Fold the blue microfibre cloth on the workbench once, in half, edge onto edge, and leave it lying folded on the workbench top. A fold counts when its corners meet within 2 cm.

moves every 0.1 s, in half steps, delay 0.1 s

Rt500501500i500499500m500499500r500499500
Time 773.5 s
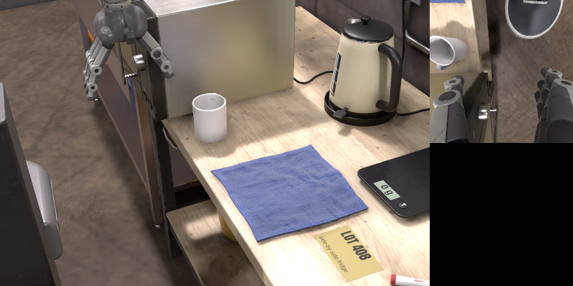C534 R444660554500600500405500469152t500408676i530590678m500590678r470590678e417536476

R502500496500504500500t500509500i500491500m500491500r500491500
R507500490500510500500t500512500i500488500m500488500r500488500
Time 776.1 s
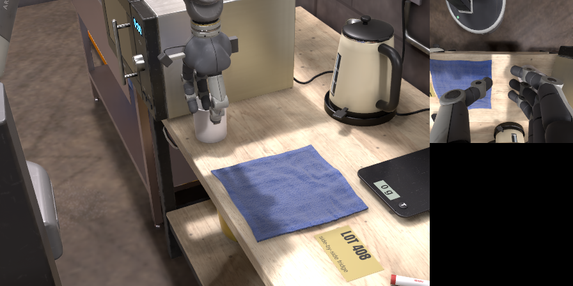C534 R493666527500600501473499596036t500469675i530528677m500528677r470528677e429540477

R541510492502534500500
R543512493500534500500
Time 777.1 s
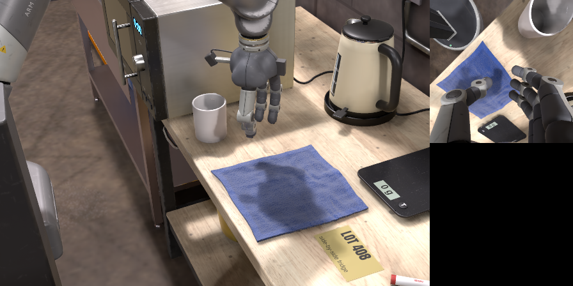C534 R516674524500600501542499591037t500469676i530529678m500529678r470529678e441551488

R538516500500534500500
R540518498500536500500
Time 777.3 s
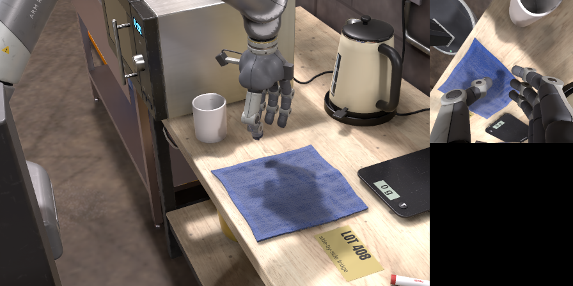C534 R521675524500600501554499584037t500469676i530529678m500529678r470529678e443555490

R542518500500536498500
R540518502502536498500
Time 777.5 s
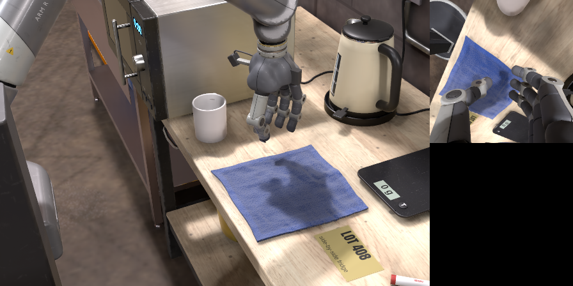C534 R526678524501600501565499576037t500469676i530529678m500529678r470529678e446558492

R538518502502534498500
R538520502500534500500
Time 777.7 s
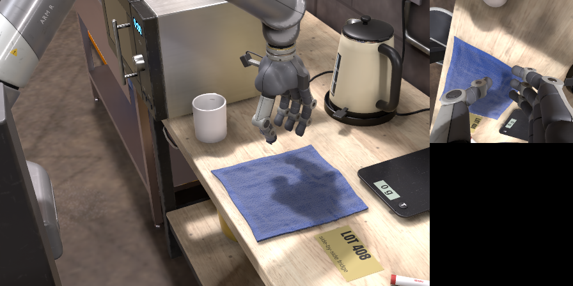C534 R530680525501600501575499566037t500469676i530529678m500529678r470529678e449562494

R538520502500536500500
R538522504500536498500
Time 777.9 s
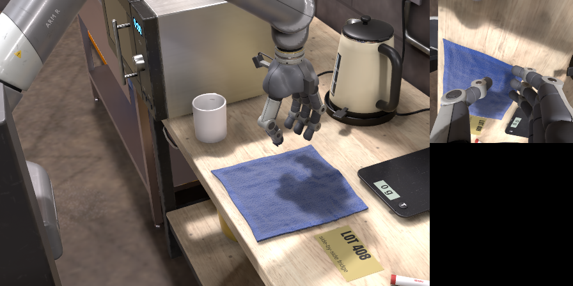C534 R534682525501600501584499555037t500469676i530529678m500529678r470529678e451566496

R538522504500532498500
R536524506502528500500
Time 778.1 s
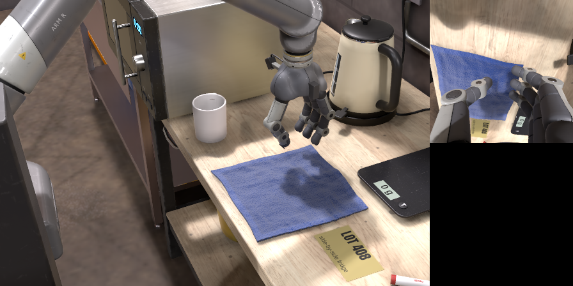C534 R538685525501600500590499544037t500469676i530529678m500529678r470529678e454571498

R536524506502520498500
R532524506500508498500
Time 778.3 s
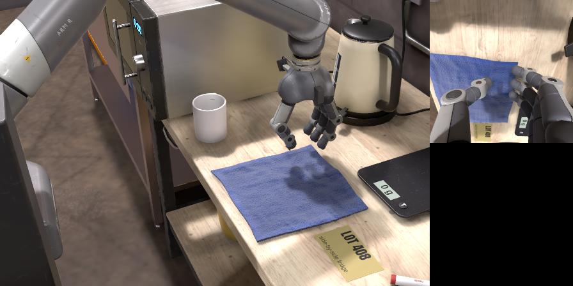C534 R543687526501600501593499536037t500469676i530529678m500529678r470529678e457575499

R520516505
R508506502
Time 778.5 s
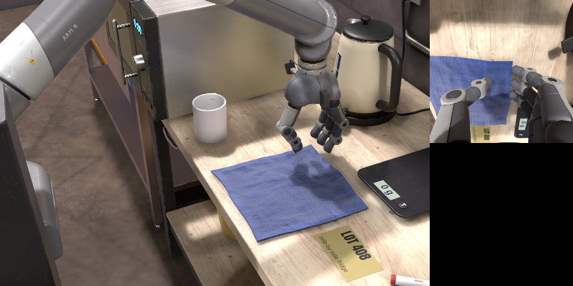C534 R545690527501600500594499535037t500469676i530529678m500529678r470529678e459578499

hold
hold
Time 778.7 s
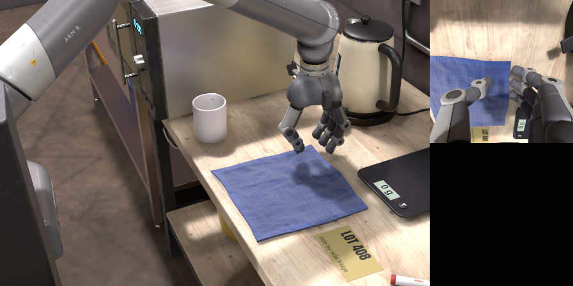C534 R545690527501600500594498535037t500469676i530529678m500529678r470529678e459578499

R500502500
R502514500
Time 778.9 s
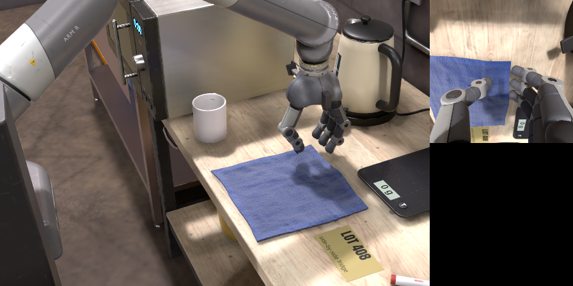C534 R545690527502600501593498535037t500469676i530529678m500529678r470529678e459578499

R504524500
R504530500
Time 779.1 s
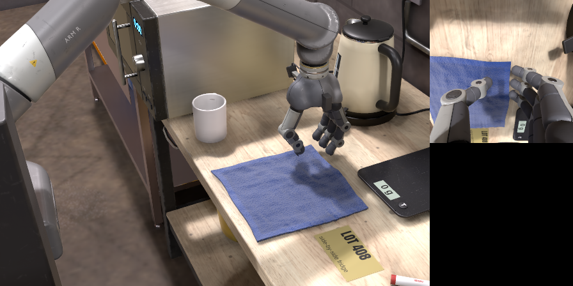C534 R546692527502600501593498535037t500469676i530529678m500529678r470529678e460580500

R502532500
R500528500
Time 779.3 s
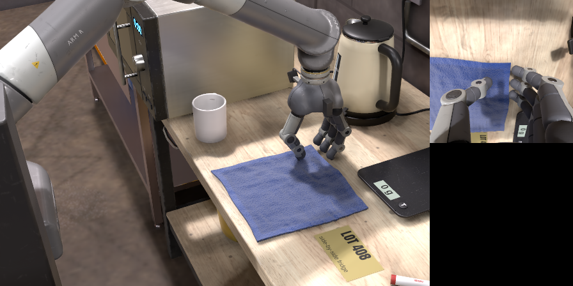C534 R546696527501600500594499535037t500469676i530529678m500529678r470529678e461582500

R500518500
R500518500
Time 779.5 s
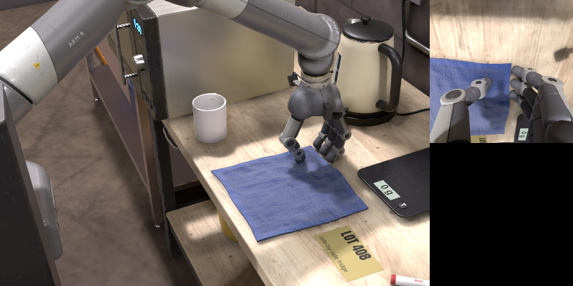C534 R546697527501600501594499535037t500469676i530529678m500529678r470529678e462583500

hold
hold
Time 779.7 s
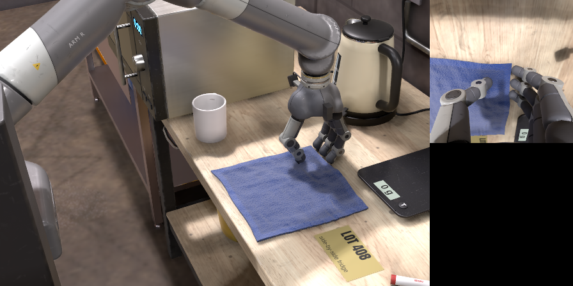C534 R546697527501600500593499535037t500469675i530529678m500529678r470529678e462583500

R500512500t500499501i500494500m500494500r500494500
R500508500
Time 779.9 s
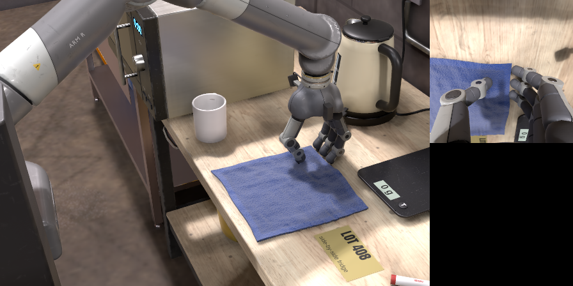C534 R546697527501600500593499536036t500469675i530528678m500528678r470528678e462583500

Ri500494500m500494500r500494500
R500508500i500494500m500494500r500494500
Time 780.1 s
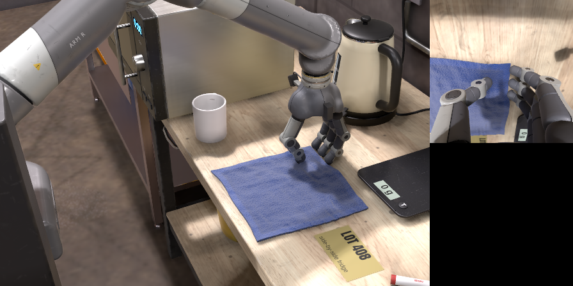C534 R546697527501600500593499535032t500469676i530524678m500524678r470524678e462583500

Rt500499500i500494500m500494500r500494500
R500506500i500494500m500494500r500494500
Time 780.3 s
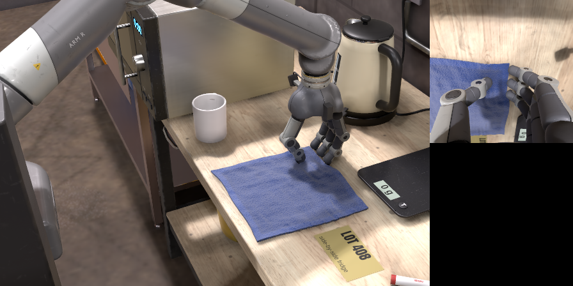C534 R546697527501600500594499535028t500468676i530520678m500520678r470520678e462583500

R500504500i500494500m500494500r500494500
Ri500494500m500494500r500494500
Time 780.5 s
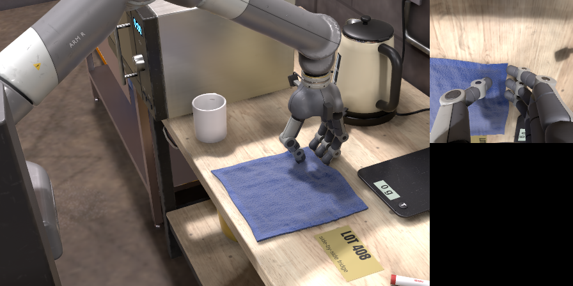C534 R546697527501600500594499535025t500468675i530517678m500517678r470517678e462583500

R498502500t500507498i500496498m500496498r500496498
R498500500t500516496i500493497m500493497r500493497
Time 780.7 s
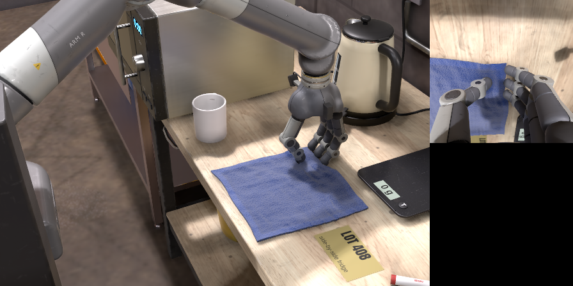C534 R546697527501600500594499535021t500469675i530513678m500513678r470513678e461582500

Rt500522493i500491496m500491496r500491496
Rr500492497
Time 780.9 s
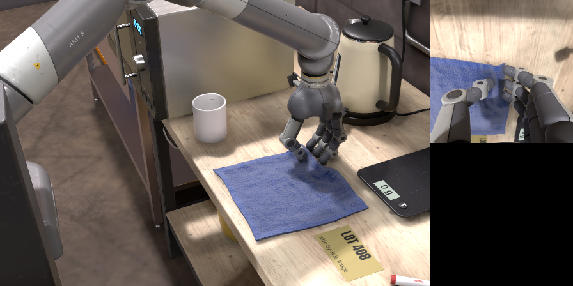C534 R546697527501600500593498535005t500481672i530509676m500509676r470509676e461582500

Rt500512496i500493498m500493498r500493498
Rt500510497i500495499m500492498r500495499
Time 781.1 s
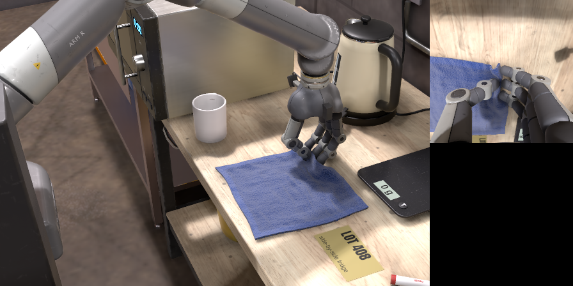C534 R546697527502600501593498535002t500484671i530504674m500510676r470504674e461582500

Rm500491497
Rt500510497i500497500m500489497r500497500
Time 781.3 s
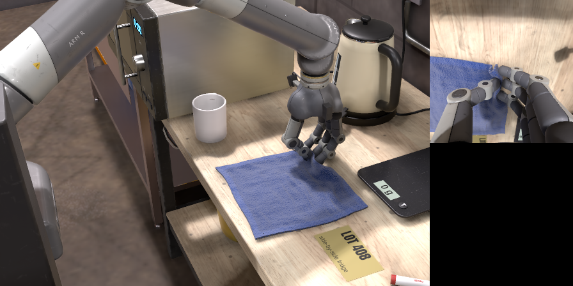C534 R546697527502600501593498535002t500485672i530502674m500510677r470502674e461582500

Rt500509497
R500498500t500508497
R500496500t500507498i500499501m500489497
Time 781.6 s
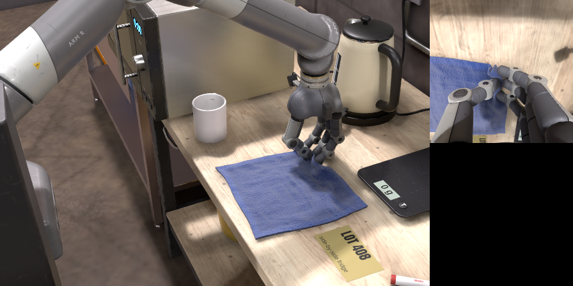C534 R546696527502600501593498535002t500485672i530500674m500510678r470501674e461582500

Rt500506498i500501501m500490497r500500501
R500498500t500505498i500501501m500491497r500501501
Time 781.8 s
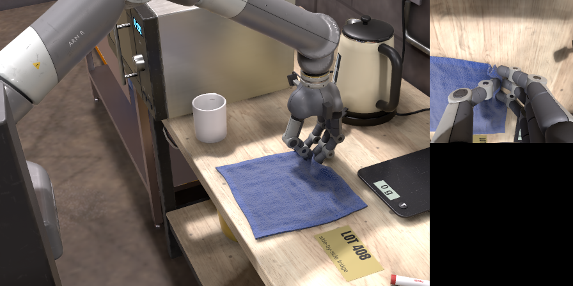C534 R546696527502600501593498535002t500485673i530501675m500510678r470501675e461582500

Rt500504499i500501501m500492497r500501501
Rt500502500i500502501m500493498r500501501
Rt500501500i500502501r500502501
Rt500500501i500502501r500502501
Rt500499500i500502501m500494498r500502501
Rt500499500i500502501m500495498r500502501
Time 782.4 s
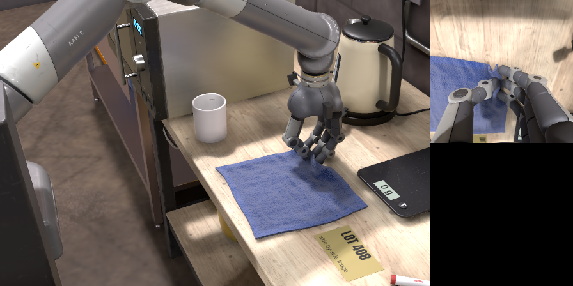C534 R546696527502600501593498535003t500482675i530504677m500508679r470504677e461582500

Rt500499501m500496499
Rt500499501i500501501r500501501
R498498500t500499501i500501501r500501501
R492488498
R484474495500500498500
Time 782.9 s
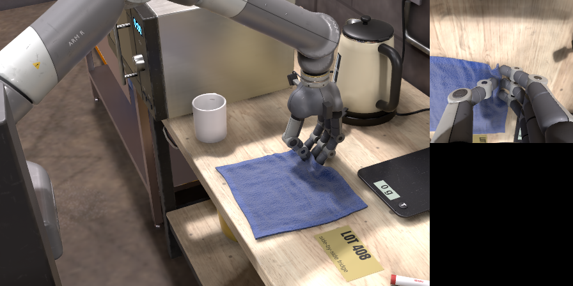C534 R546696527502600501593498535003t500481675i530505678m500507679r470505678e460581500

R471464490502500492500
R457462485505502486500
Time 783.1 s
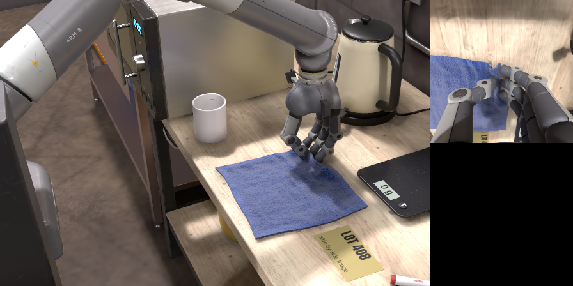C534 R544692526503600501593497536003t500481675i530505678m500507679r470505678e456575499

R447466483507502478500t500499500
R439474480510502473500
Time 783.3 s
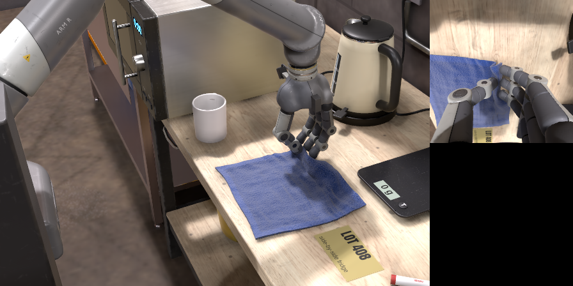C534 R539688524510599504593489535003t500481675i530505678m500507679r470505678e448565498

R435482480510502471500
R433490478510502471500
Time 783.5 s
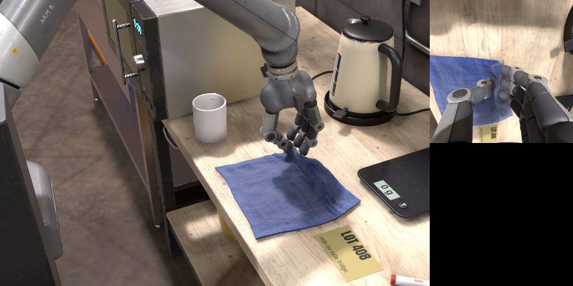C534 R532685522521597508592477533004t500480676i530505678m500507679r470505678e439556495

R435498478510502471500
R435504478510504471500
